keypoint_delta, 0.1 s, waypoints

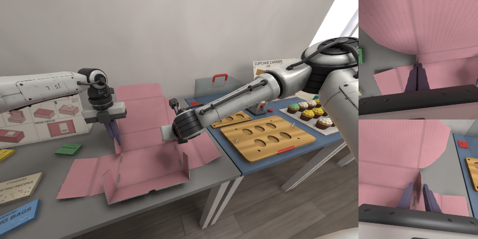R -23 383 399, -18 75 64, 96 0 28, 30. L -261 378 352, 3 100 -8, 96 0 27, 2. Base. Camera 439, 0 60 80, 100 0 0

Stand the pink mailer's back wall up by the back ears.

R500499501501501501501501500 L499500498497501503506501505 B500500500
